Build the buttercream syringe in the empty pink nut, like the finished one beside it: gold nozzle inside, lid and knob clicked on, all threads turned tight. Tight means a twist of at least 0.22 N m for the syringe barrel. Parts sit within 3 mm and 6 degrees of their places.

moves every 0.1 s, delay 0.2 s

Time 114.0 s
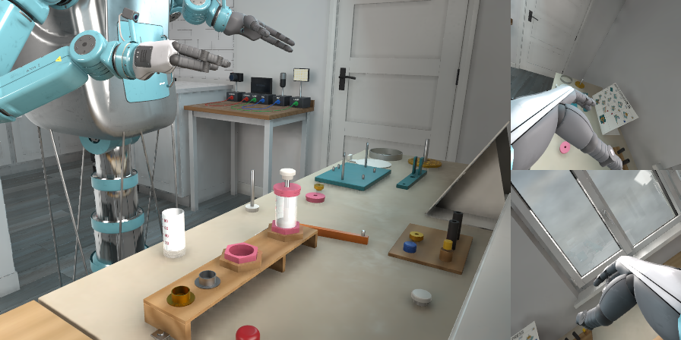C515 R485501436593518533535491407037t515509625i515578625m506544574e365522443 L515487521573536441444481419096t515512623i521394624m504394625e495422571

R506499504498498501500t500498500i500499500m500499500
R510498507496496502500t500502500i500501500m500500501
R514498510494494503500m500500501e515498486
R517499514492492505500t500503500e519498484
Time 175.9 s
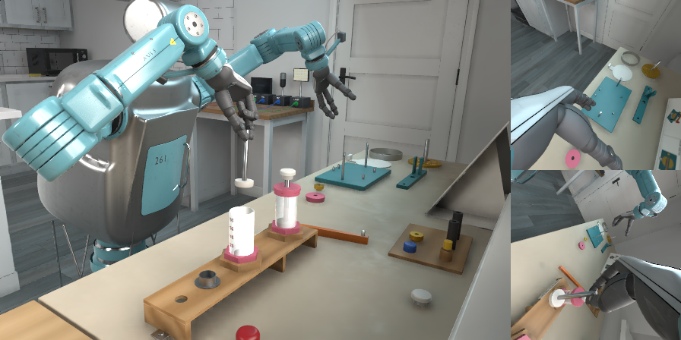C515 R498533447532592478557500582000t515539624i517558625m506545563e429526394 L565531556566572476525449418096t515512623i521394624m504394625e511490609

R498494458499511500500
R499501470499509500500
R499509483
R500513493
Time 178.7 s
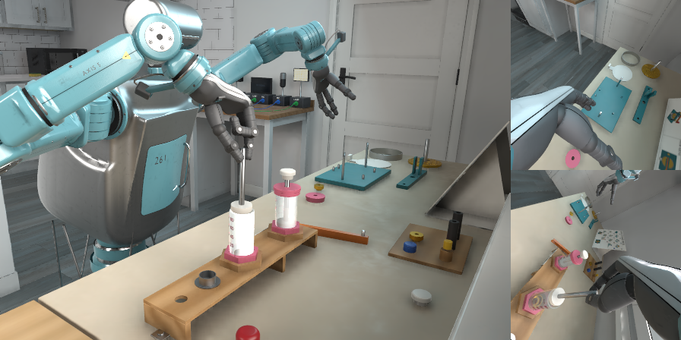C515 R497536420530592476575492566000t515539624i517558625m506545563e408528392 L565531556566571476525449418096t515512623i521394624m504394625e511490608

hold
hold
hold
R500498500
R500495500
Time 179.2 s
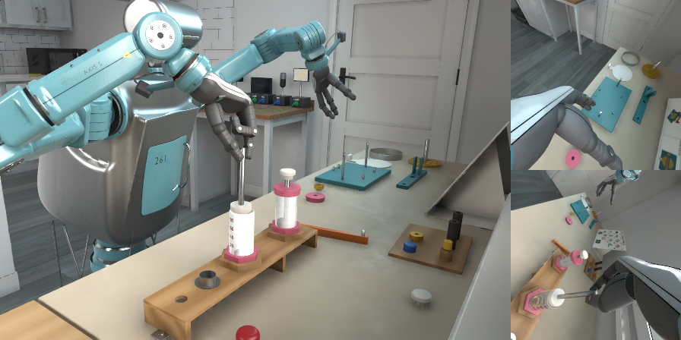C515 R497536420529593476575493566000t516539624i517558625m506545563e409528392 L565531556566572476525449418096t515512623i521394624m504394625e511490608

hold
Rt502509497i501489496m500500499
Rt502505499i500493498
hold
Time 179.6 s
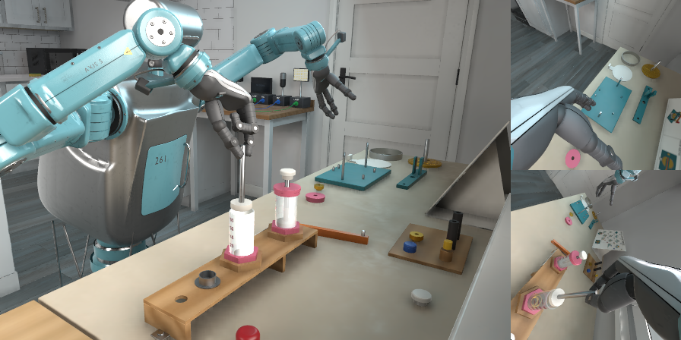C515 R497535420529593476575493566000t516539624i517558625m506545563e410528392 L565531556566572476525449418096t515512623i521394624m504394625e511490608

hold
Rt500507498
R500501500500500499500
R500502500499500499500t500508497i501492497
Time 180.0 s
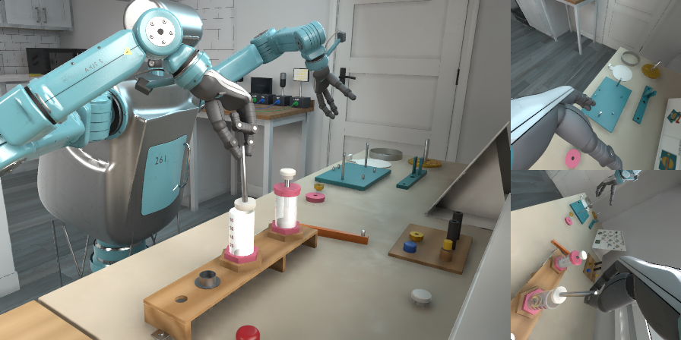C515 R497535420529593476575493566000t517538625i516558625m506545562e410528392 L565531556566572476525449418096t515512623i521394624m504394625e511490608

R500503500t500509497i501491497
R500504500
R500504500t500510497
R500504500i502490496
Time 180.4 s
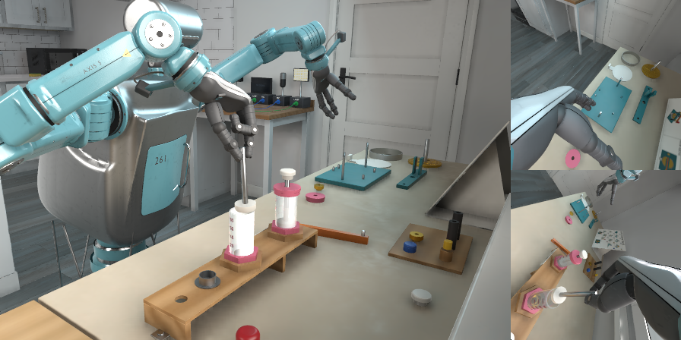C515 R497536420530592475575493566000t517538624i516557625m506545562e409528392 L565531556566572476525449418096t515512623i521394624m504394625e511490608

R500506500t501511497i502488496
R500500500t501513496i502486495
Rt502514495
hold
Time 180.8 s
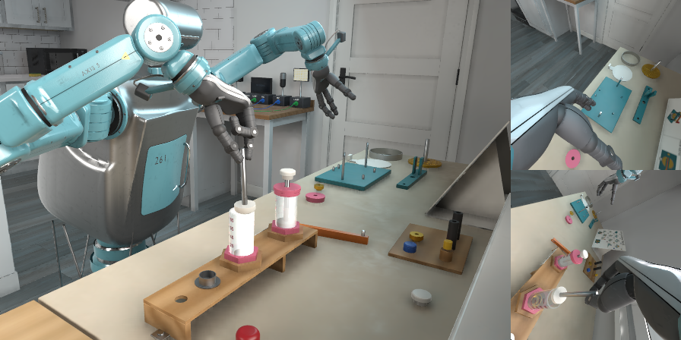C515 R497536420531592475575493566000t515538624i516557625m506545562e408528392 L565531556566571476525449418096t515512623i521394624m504394625e511490608

R500500500
hold
hold
R500497500t500510497i502489496
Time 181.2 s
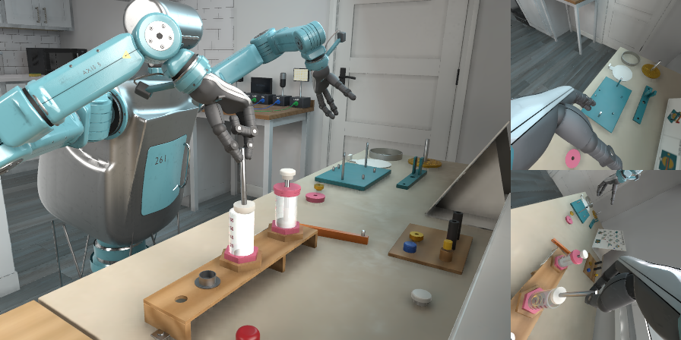C515 R497536420530592476575493566000t516539624i516557625m506545562e408528392 L565531556566572476525449418096t515512623i521394624m504394625e511490608

R500495500t500506498i501493497
hold
R500499500
Ri501493498m500500501
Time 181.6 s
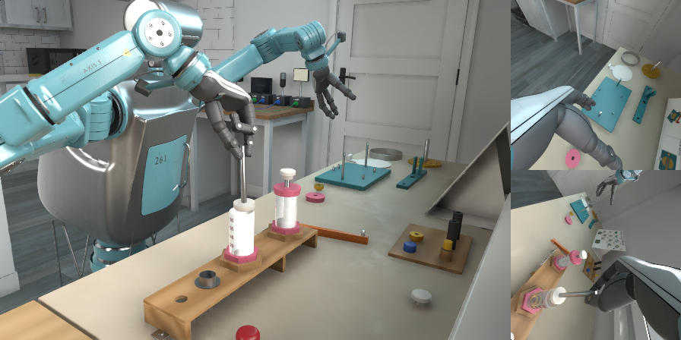C515 R497535420530592476575493566000t516538624i516557625m506545562e409528392 L565531556566572476525449418096t515512623i521394624m504394625e511490608

hold
hold
R500500500500500501500
R500500500499500502500
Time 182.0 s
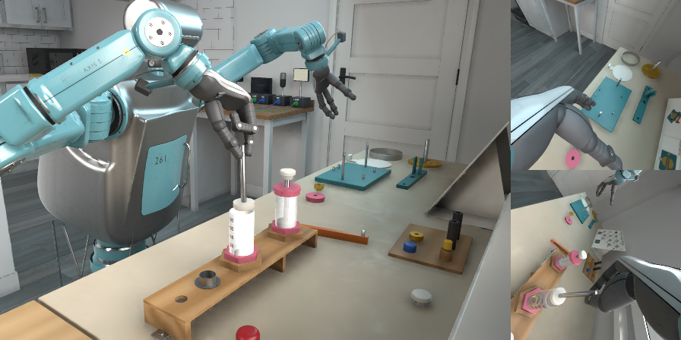C515 R497535420530592476575493566000t516538624i516557625m507545563e409528392 L565531556566572476525449418096t515512623i521394624m504394625e511490608

R501500500
R501500500499500502500
R500499500498500502500
R501499501498500502500
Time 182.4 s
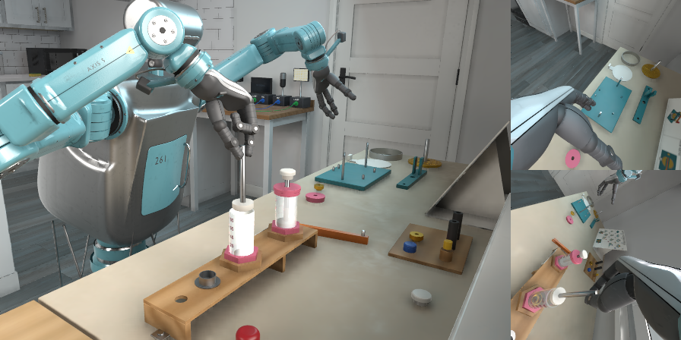C515 R497535420528593475575495566000t516538624i516557625m507545563e411528392 L565531556566572476525449418096t515512623i521394624m504394625e511490608

R501500500499500502500
R501500500499500502500
R500500500t499507498
hold
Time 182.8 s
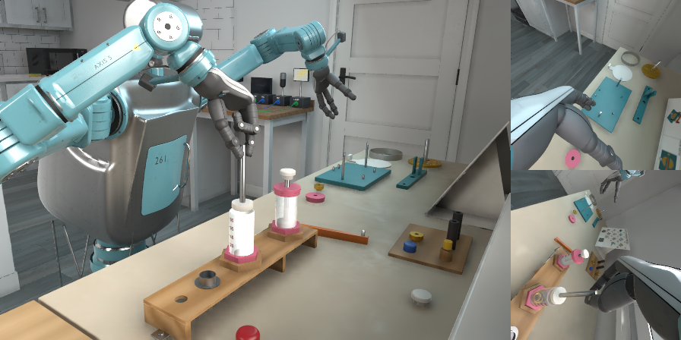C515 R497535420525593473575499566000t516538624i516557625m507545563e413528392 L565531556566572476525449418096t515512623i521394624m504394625e511490608

hold
R500501500
R501502501
R501502501
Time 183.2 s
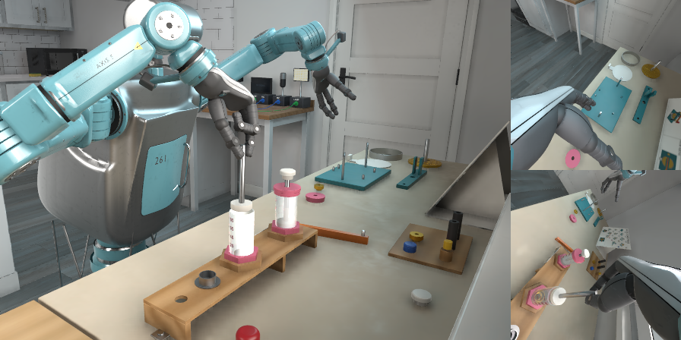C515 R497535420525593472575500566000t515538624i516557625m507545563e414528392 L565531555566572476525449418096t515512623i521394624m504394625e511490608

hold
hold
hold
R500500501
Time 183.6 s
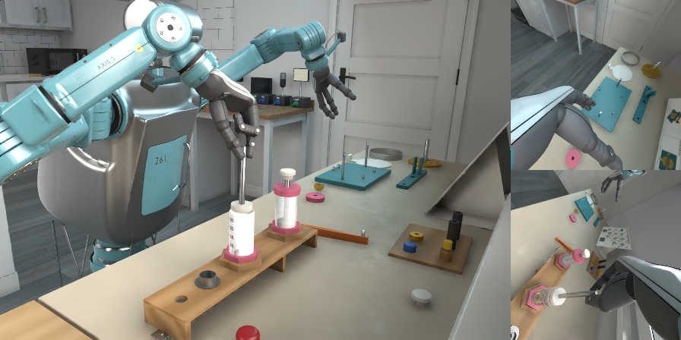C515 R497535420525593472575500566000t515539624i516557625m507545563e414528392 L565531556566572476525449418096t515512623i521394624m504394625e511490608

hold
R500500501
hold
hold
R500501500
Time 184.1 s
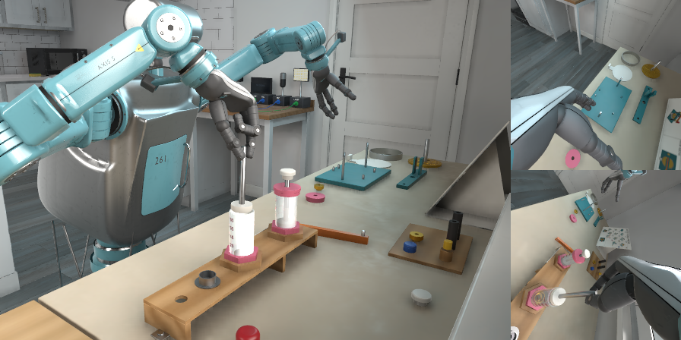C515 R497535421525593472575500566000t515539624i516557625m507545563e414528392 L565531556566572476525449418096t515512623i521394624m504394625e511490608

R500503500
R500505500
R500506500
R500505500
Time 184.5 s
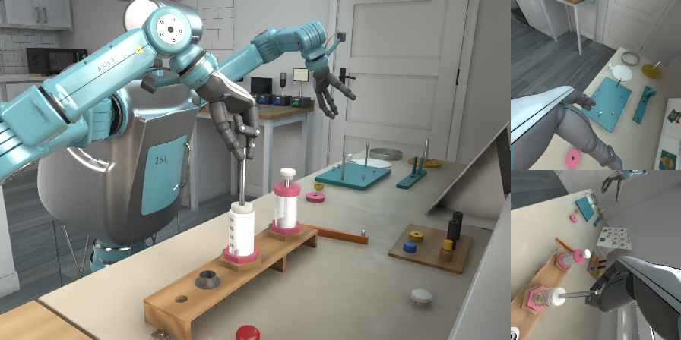C515 R497536421525593472575500566000t515539624i516557625m507545563e414528392 L565531556566572476525449418096t515512623i521394624m504394625e511490608

Rt501508498i502491497
Ri501497499
hold
Rt500499501i499503502m500499511
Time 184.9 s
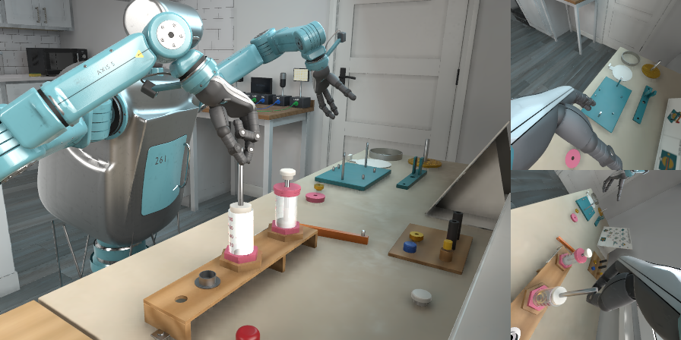C515 R497538421525593472575500566000t515542624i517553624m507545563e413528392 L565531555566572476525449418096t515512623i521394624m504394625e511490608

R500500500500501500500t500489501i498508501
Rt500488501i498508501
R500500500500501500500t500490500m500500502
Rm500500501
R500496500
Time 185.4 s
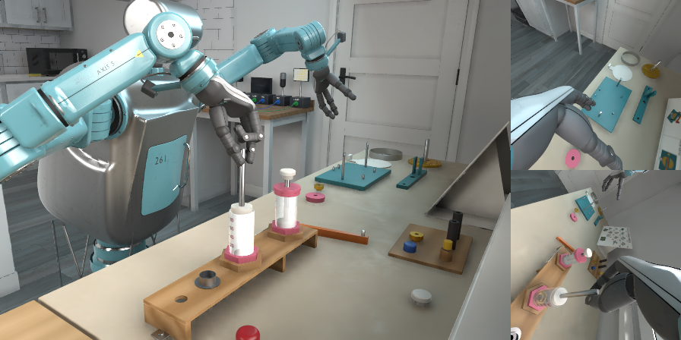C515 R497538421524593472576500565002t515535625i516560625m507544573e413528392 L565531556566572476525449418096t515512623i521394624m504394625e511490608

R500488500i500501500
R499483500
R497482500
R492487500
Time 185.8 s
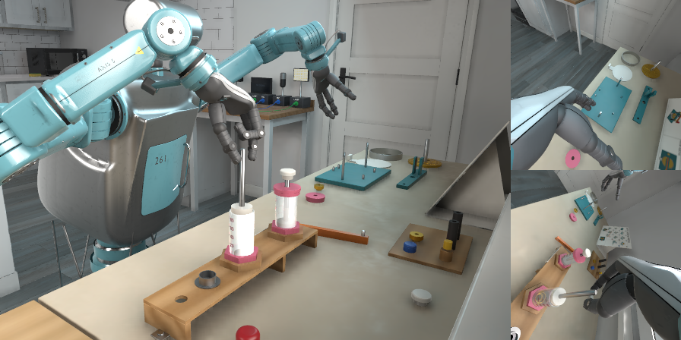C515 R497536421524593472576500565008t515531624i515563626m507544574e414528392 L565531555566572476525449418096t515512623i521394624m504394625e511490608

R488494499
R488498498
hold
hold
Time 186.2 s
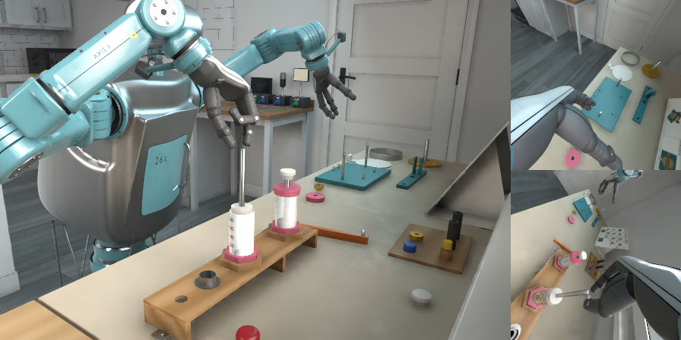C515 R494530420524593472576500565008t515531624i515563626m507544574e414527392 L565531556566572476525449418096t515512623i521394624m504394625e511490608

hold
R501504498
R502509496
R502514496
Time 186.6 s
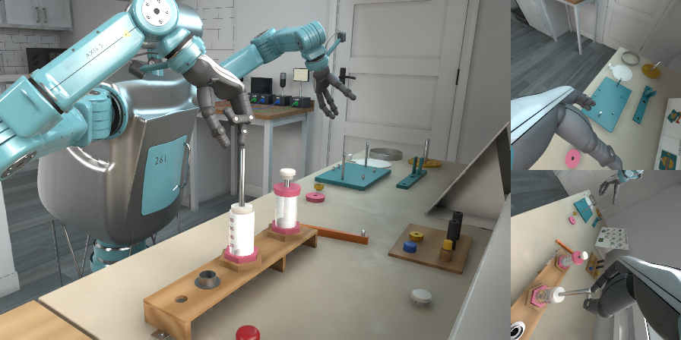C515 R493530420524593472576500565008t515531624i515563626m507544574e413526392 L565531556566572476525449418096t515512623i521394624m504394625e511490608

R501520498
R500529498
R500536497i500503501
R500540497
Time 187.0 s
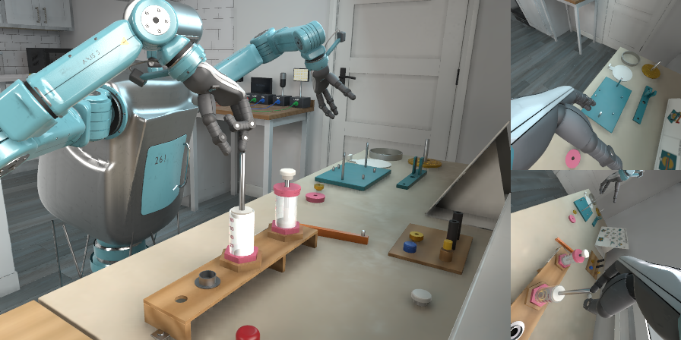C515 R493534419526592472576499565007t515531624i515561625m507544574e410527392 L565531556566571476525449418096t515512623i521394624m504394625e511490608

R500540497i499504501
R500535497
R500529498i499505501
R500520499
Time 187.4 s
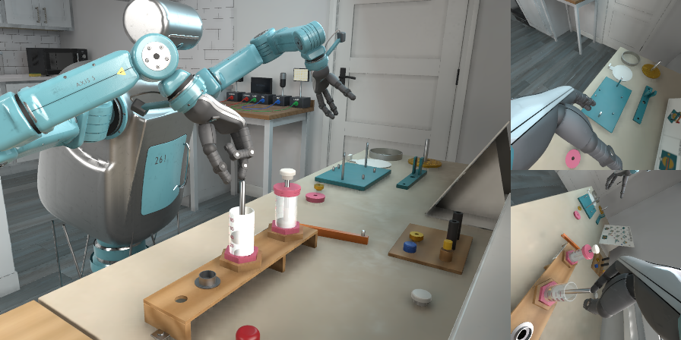C515 R494546418526592472576498565007t515531624i515561625m507544574e402528393 L565531556566571476525449418096t515512623i521394624m504394625e511490608

Ri499506501
Ri499506502
R500514498
Ri499507502
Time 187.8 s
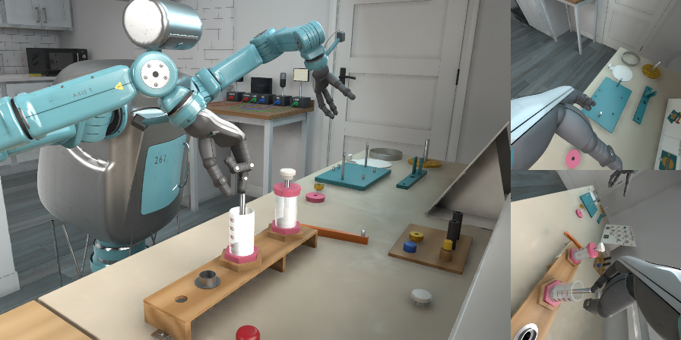C515 R494550419527592472576497565007t515531624i516561624m507544574e400528393 L565531556566571476525449418096t515512623i521394624m504394625e511490609

R499514500
R498514501i499508502
R498514500
hold
Ri499508502
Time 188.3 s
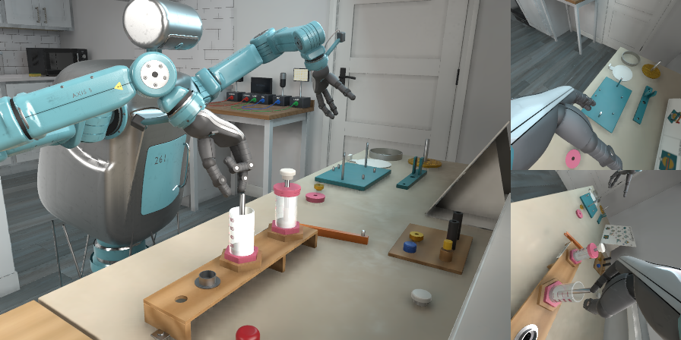C515 R493550419527592472576497565007t515531624i515562625m507544574e399528393 L565531556566571476525449418096t515512623i521394624m504394625e511490608

hold
Ri499508502
R500511499500501504500i499509502
R500507499
R500504500i499509502
R500500500t500497500i499511502
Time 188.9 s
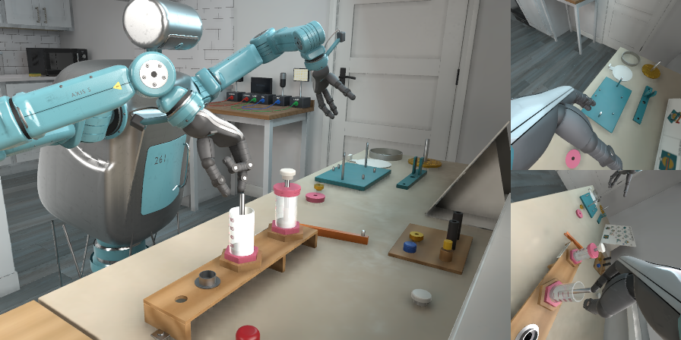C515 R493550419527592472576498564008t515531624i515563625m507544574e399528393 L565531556566571476525449418096t515512623i521394624m504394625e511490608

R501491502
R504483506499498501500
R509484520499496500500t500493500i501501499
R516490534499494500500t500488500i501504498e538504497
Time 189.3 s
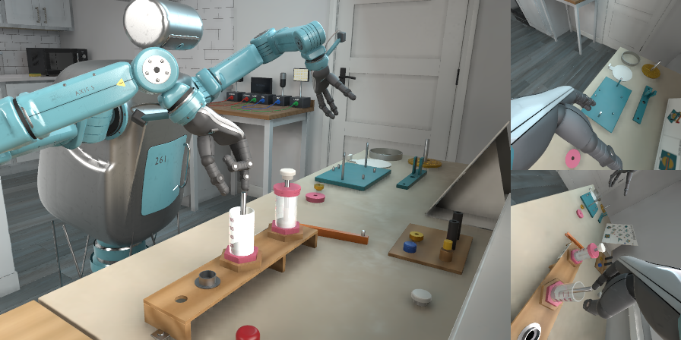C515 R493549419524593472577499564015t515529624i514573627m507544574e402528393 L565531555566572476525449418096t515512623i521394624m504394625e511490608

R521495544499492499500t500484500i500509498
R523498549500492499500t500482500i500515499
R523500551500492499500
R524500551499491499500t500492500
